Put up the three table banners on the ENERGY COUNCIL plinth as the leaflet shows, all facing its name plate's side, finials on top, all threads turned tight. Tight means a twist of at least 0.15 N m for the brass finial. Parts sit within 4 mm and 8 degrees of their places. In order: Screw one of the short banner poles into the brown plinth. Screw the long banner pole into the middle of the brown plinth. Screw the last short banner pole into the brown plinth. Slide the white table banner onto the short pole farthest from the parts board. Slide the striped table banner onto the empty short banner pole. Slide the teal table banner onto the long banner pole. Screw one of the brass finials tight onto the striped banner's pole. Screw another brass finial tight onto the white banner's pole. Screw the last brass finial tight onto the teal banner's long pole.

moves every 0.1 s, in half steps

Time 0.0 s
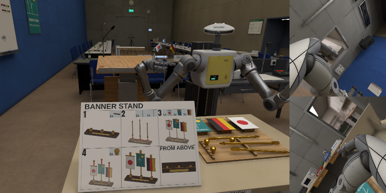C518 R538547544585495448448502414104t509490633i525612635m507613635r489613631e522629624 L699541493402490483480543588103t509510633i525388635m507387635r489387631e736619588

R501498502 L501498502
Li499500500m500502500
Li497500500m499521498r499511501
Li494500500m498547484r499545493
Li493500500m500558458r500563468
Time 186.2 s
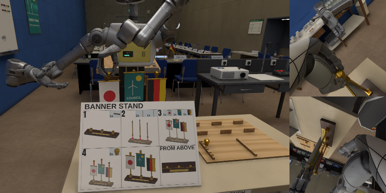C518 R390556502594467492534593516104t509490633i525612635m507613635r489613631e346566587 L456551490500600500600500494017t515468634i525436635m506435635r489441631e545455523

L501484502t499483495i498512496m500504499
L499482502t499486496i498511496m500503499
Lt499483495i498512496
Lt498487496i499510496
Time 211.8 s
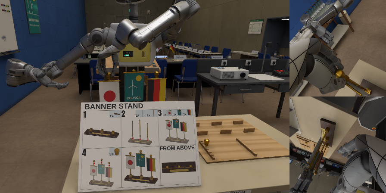C518 R390556502594467492534593516104t509490633i525612635m507613635r489613631e346566587 L457551491500600500592500461017t516467634i525434635m507432635r489436632e552471516

L499498502500596500500t503470488i498516494m499509496
L499498502501598498500t503471489i498516494m500510496
L499498504501598498500t502474490r500502500
L499498504501598498500t502476491i497515494
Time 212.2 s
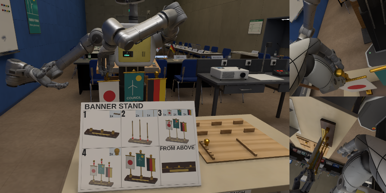C518 R390556502594467492534593516104t509490633i525612635m507613635r489613631e346566587 L457551490499600500545500411015t516465633i526434635m507432635r489438632e536482512

L501498504501598498500t501478492i497514495m499509496
L501498504499598498500t501481494i498512496m499509497
L499498504499582498500t501482494i499511496m500508497
L499498504499562498500t500485496i499510497m500507498
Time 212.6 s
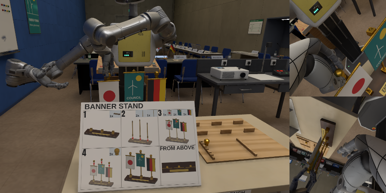C518 R390556502594467492534593516104t509490633i525612635m507613635r489613631e346566587 L456551490499600501483501402016t516466634i526434635m506433635r489439631e517487514

L503498505499538498500t500494498i499504499m500503499
L503498505499518498500t500499500i499500500m499500500
L503500503499508498500t500500499i499499500m500499500r500499500
Li500499500r500498500
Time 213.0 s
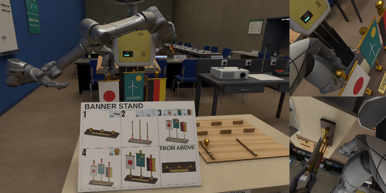C518 R390556502594467492534593516104t509490633i525612635m507613635r489613631e346566587 L456551490500600500469501405019t516468634i525433635m506431636r489438631e511487516

L501498502500486500500t500500499i500499500m500499500e499498502
L503498505500462500500t500502500i500498500m500497499r500497500
L505498503498436499500t499505500i500493499m500494499r500493500
L505500503499412502500t499506501i500494500r500490500
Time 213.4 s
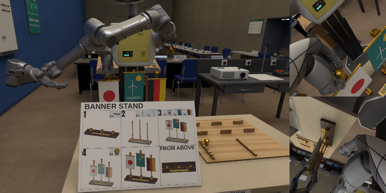C518 R390556502594467492534593516104t509490633i525612635m507613635r489613631e346566587 L456551490501600500502500400027t515471633i525428635m506427635r489433631e517486515

L506498502499400502500t499504501r500490500
L505496503499396502500
L505496505499398502500
L503496505501398502500
